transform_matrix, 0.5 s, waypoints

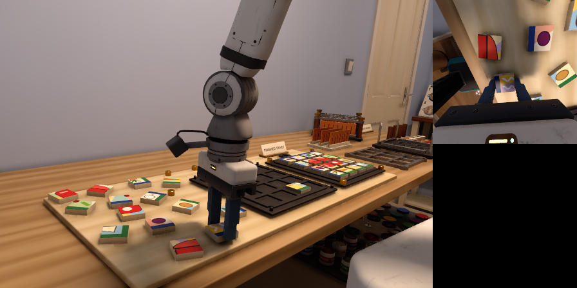R 408 171 32, 1 0 -100, 100 -9 1, 41. Base. Camera -15 506 292, 79 -58 -21, -58 -81 6
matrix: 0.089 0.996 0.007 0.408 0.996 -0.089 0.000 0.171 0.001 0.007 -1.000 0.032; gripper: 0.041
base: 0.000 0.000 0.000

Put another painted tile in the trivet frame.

matrix: 0.516 0.857 0.008 0.443 0.857 -0.516 -0.002 0.140 0.002 0.008 -1.000 0.065; gripper: 0.032
